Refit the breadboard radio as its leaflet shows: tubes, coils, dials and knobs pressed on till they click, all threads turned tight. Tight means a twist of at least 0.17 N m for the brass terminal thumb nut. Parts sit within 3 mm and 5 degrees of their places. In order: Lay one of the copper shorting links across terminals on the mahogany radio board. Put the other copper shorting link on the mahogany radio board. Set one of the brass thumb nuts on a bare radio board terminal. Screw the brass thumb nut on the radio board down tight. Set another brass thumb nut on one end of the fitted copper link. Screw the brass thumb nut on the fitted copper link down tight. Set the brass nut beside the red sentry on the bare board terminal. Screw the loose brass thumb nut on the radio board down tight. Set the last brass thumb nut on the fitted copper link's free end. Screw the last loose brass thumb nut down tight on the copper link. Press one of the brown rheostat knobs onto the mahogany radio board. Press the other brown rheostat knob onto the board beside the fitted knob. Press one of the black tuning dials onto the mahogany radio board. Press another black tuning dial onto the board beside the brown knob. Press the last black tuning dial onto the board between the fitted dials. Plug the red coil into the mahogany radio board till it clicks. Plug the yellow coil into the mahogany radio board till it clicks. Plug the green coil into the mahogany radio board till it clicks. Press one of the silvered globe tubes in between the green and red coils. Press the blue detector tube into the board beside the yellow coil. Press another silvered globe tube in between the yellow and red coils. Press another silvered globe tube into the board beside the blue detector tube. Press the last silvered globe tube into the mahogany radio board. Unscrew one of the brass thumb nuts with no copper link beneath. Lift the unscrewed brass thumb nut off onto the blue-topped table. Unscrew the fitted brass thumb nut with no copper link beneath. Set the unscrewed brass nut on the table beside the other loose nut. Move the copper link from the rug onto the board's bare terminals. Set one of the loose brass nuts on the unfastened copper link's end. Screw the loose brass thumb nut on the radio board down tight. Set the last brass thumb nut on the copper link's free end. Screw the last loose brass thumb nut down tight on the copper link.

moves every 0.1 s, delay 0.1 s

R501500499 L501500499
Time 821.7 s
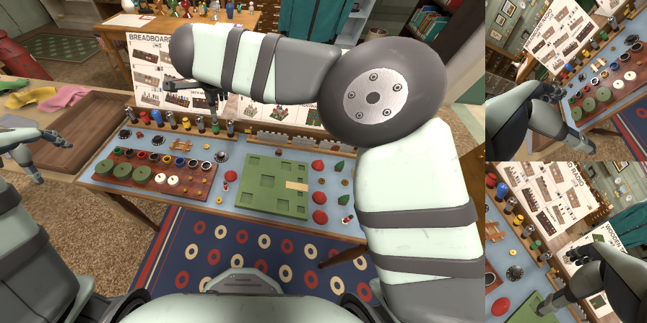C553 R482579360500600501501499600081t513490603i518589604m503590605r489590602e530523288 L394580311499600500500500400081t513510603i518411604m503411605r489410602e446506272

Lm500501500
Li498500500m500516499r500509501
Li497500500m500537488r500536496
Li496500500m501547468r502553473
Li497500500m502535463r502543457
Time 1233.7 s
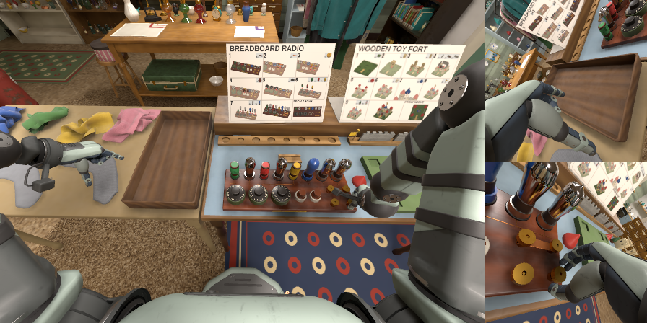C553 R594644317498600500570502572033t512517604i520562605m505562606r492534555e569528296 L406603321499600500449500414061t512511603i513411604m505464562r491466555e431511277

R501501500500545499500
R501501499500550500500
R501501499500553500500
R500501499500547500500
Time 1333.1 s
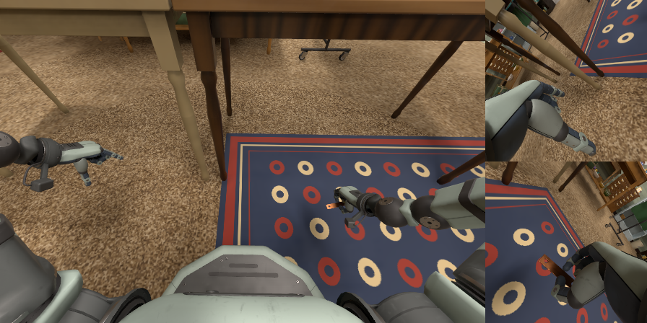C553 R584646317499600502487498599006t514525591i515549592m505538554r492536548e607535277 L406603321500600500449500414061t512511603i513411604m505464562r491466555e430511277

R508473501499509500500
R507479500500507500500
R505486499500505500500
R503493500500503500500
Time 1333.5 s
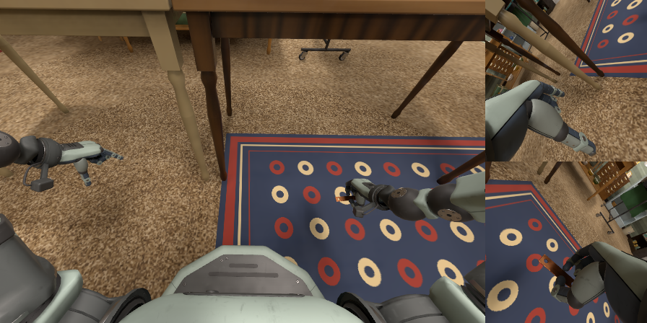C553 R588634317498600501500499600006t514525591i515549592m505538554r492536548e599522271 L406603321500600500449500414061t512511603i513411604m505464562r491466555e430511277

R501498500
hold
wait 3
R501499500e500497499 L500498499
R501496500e500494498 L500495499
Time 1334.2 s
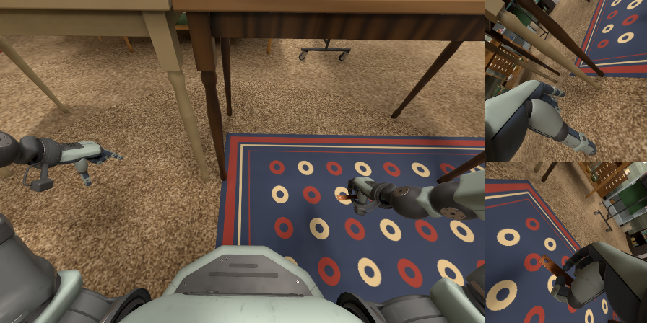C553 R588634318498600501501499600006t514525591i515549592m505538554r492536548e598521271 L406603321500600500449500414061t512511603i513411604m505464562r491466555e430511277

R500493500e499491499 L501492500e496493501
R500490499e498487501 L501489500e497490501
R500487499e498483501 L501486500e497486501
R501484500e498481501 L500483499e496484501
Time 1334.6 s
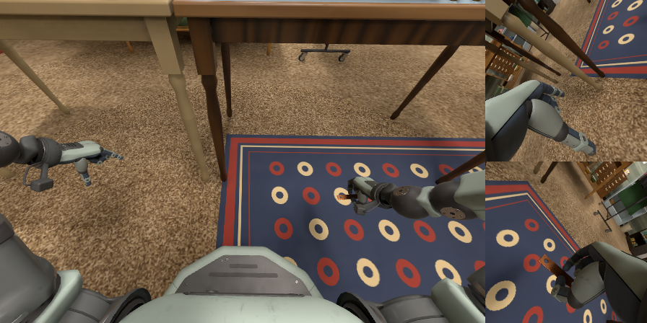C553 R588633318498600501501499600006t514525591i515549592m505538554r492536548e599521270 L406603321500600500449500414061t512511603i513411604m505464562r491466555e430511277

R501481500e497478500 L501480499e496481500
R500477500e496475499 L501477499e497479499
R500474499e494472497 L501474500e498478498
R500476499e495474498 L500475500e498479499
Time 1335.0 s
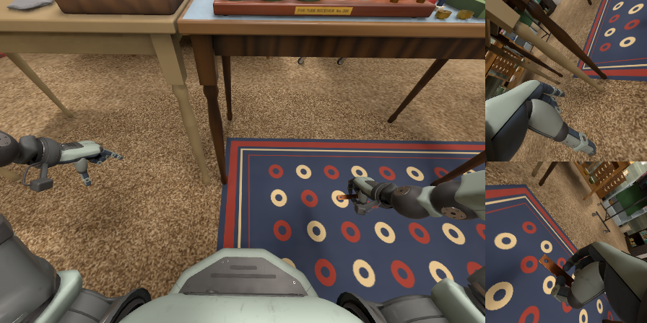C553 R588633318498600501501499600006t514525591i515549592m505538554r492536548e599521270 L406603321500600500449500414061t512511603i513411604m505464562r491466555e431510277

R501479499e496476500 L500477499e497480500
R501481500e497477501 L501480499e496481501
R501481500e498478501 L501480499e496481501
R500480500e498477500 L501480500e496480501
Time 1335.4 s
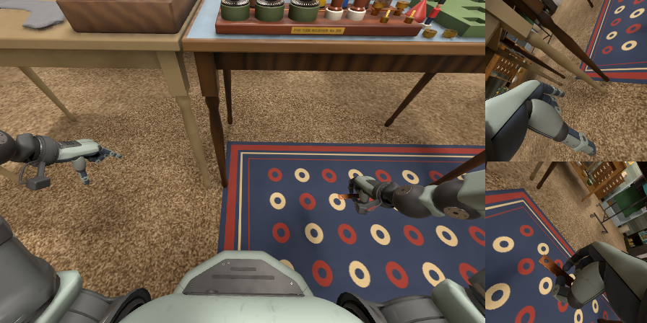C553 R588632317498600501501499600006t514525591i515549592m505538554r492536548e598520269 L406602321500600500449500414061t512511603i513411604m505464562r491466555e431510276

R500479500e497476500 L500479500e496480501
R501479499e496476500 L500479499e496480500
R501480499e497477501 L501479499e496480501
R501480499e497477501 L501479499e496480501
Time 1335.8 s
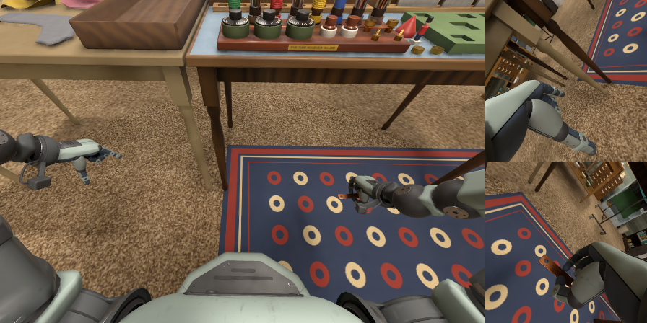C553 R588632318498600501501499600006t514525591i515549592m505538554r492536548e598519269 L406602321500600500449500414061t512511603i513411604m505464562r491466555e431510276

R500481500e498477501 L501480500e496481501
R500479500e497476500 L501478499e496480500
R501479500e497476500 L501478499e496480501
R501480499e497477501 L501479499e496480501
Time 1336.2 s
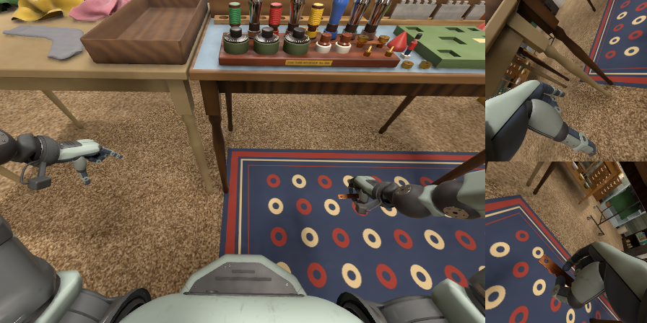C553 R588632318498600501501499600006t514525591i515549592m505538554r492536548e598518269 L406601321500600500449500414061t512511603i513411604m505464562r491466555e431509276

R501480499e497477500 L501479500e496481501
R501479499e496476500 L501478500e496480500
R501480499e497477501 L500479499e496480500
R500481500e497478502 L500481499e495481501
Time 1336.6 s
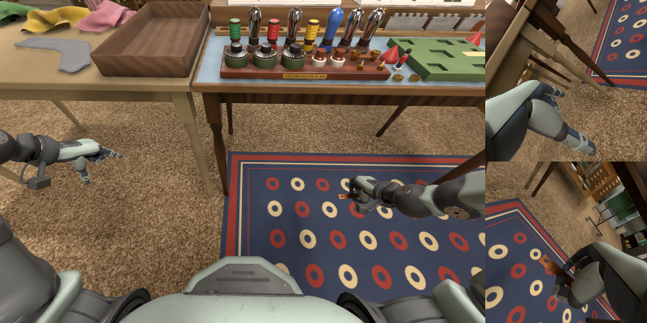C553 R588632317498600501501499600006t514525591i515549592m505538554r492536548e598518269 L406601321500600500449500414061t512511603i513411604m505464562r491466555e431509276

R500481500e497477501 L501480499e495481501
R501480500e497477501 L501480499e496481501
R501480499e497477500 L501479499e496481500
R501480499e497477500 L501479500e496481500
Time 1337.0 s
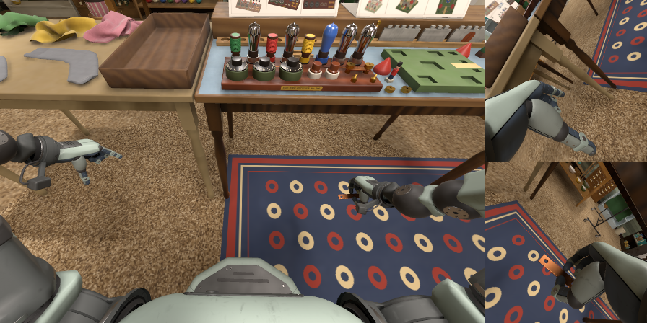C553 R588632318498600501501499600006t514525591i515549592m505538554r492536548e599520269 L406602321500600500449500414061t512511603i513411604m505464562r491466555e431510276

R501480499e497477501 L501479500e496481501
R501480500e497476501 L501479499e496480501
R501481500e497477502 L501480499e495481501
R501480499e497477501 L501479499e495481501
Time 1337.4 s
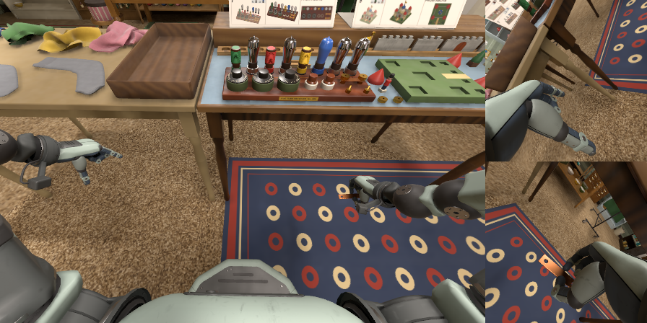C553 R588632318499600501501499600006t514525591i515549592m505538554r492536548e599520269 L406602321500600500449500414061t512511603i513411604m505464562r491466555e432510276

R501480499e497477500 L501479499e495481501
R500479499e497476501 L501479499e495481500
R500480499e497477502 L501480499e495480501
R501480499e497476502 L501479499e495480501
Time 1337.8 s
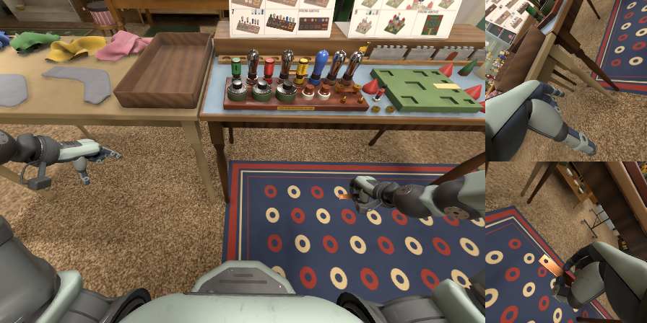C553 R588632318498600501501499600006t514525591i515549592m505538554r492536548e599520269 L406602321500600500449500414061t512511603i513411604m505464562r491466555e432510276

R501478500e496475500 L501477499e496480500
R501480500e496477501 L501479499e495481500
R501480499e496477501 L501480500e495481501
R501481499e497477501 L501480500e495481501
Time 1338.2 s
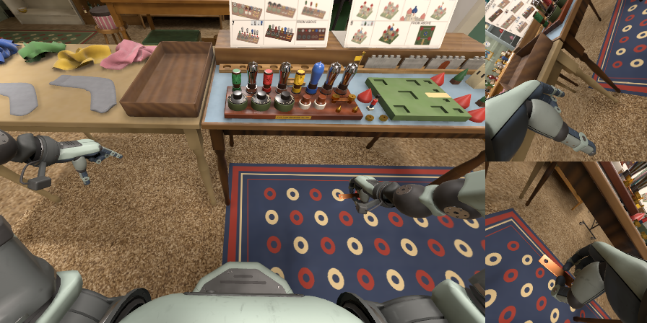C553 R588632318498600501501499600006t514525591i515549592m505538554r492536548e599520269 L406602321500600500449500414061t512511603i513411604m505464562r491466555e432510276

R501479499e497476500 L501478499e495480501
R501480499e497477502 L501479499e495480501
R501482499e498479503 L501482499e494481502
R501486500e500482505 L501485499e493483504
